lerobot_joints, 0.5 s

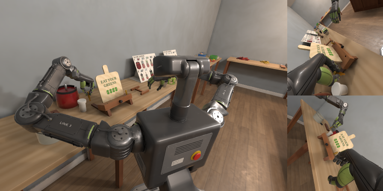R joints -52 123 69 108 125 -44 -34, 477 -142 164, 31 15 -94, 27 93 24, 46, tips 15 16 124, 21 77 126, 4 77 125, -13 78 121, -27 80 109. L joints 104 61 -77 82 118 -84 -42, 499 299 164, 8 -2 -100, -38 92 -5, 4, tips 15 -36 124, 24 -53 126, 6 -57 125, -10 -43 56, -22 -42 51. Torso joints 223. Base. Camera -306 305 548, 81 -38 -45, -39 -92 8
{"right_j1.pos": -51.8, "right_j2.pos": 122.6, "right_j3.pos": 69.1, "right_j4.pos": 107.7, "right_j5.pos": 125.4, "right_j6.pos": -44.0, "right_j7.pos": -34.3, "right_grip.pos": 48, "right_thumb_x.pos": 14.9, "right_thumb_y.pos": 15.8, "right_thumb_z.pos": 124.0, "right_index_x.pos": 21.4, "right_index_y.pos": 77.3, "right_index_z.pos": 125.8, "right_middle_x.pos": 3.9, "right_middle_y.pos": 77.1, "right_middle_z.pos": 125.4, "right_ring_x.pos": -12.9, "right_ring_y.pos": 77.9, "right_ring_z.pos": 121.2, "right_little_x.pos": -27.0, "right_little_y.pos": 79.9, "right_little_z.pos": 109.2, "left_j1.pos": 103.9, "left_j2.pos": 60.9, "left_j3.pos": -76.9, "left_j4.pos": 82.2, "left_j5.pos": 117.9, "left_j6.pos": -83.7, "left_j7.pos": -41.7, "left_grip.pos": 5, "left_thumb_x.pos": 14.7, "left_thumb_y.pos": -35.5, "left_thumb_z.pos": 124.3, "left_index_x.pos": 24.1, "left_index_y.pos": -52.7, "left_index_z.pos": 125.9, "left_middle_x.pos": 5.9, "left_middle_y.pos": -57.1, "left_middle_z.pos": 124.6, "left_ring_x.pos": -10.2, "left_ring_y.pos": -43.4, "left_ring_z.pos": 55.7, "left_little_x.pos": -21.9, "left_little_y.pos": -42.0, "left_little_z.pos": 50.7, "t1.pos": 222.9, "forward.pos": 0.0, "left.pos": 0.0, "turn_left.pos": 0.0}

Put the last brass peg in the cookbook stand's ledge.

{"right_j1.pos": -51.7, "right_j2.pos": 122.5, "right_j3.pos": 69.1, "right_j4.pos": 107.8, "right_j5.pos": 125.4, "right_j6.pos": -44.1, "right_j7.pos": -34.3, "right_grip.pos": 49, "right_thumb_x.pos": 15.1, "right_thumb_y.pos": 16.4, "right_thumb_z.pos": 124.0, "right_index_x.pos": 21.4, "right_index_y.pos": 77.2, "right_index_z.pos": 125.8, "right_middle_x.pos": 3.9, "right_middle_y.pos": 77.3, "right_middle_z.pos": 125.5, "right_ring_x.pos": -12.4, "right_ring_y.pos": 77.2, "right_ring_z.pos": 121.3, "right_little_x.pos": -27.0, "right_little_y.pos": 79.3, "right_little_z.pos": 109.0, "left_j1.pos": 99.0, "left_j2.pos": 51.3, "left_j3.pos": -75.0, "left_j4.pos": 81.4, "left_j5.pos": 121.5, "left_j6.pos": -81.1, "left_j7.pos": -39.3, "left_grip.pos": 0, "left_thumb_x.pos": 15.6, "left_thumb_y.pos": -43.0, "left_thumb_z.pos": 122.2, "left_index_x.pos": 22.4, "left_index_y.pos": -48.3, "left_index_z.pos": 124.2, "left_middle_x.pos": 5.7, "left_middle_y.pos": -53.2, "left_middle_z.pos": 122.8, "left_ring_x.pos": -10.2, "left_ring_y.pos": -43.1, "left_ring_z.pos": 55.7, "left_little_x.pos": -21.4, "left_little_y.pos": -41.7, "left_little_z.pos": 50.9, "t1.pos": 222.9, "forward.pos": 0.0, "left.pos": 0.2, "turn_left.pos": 0.0}
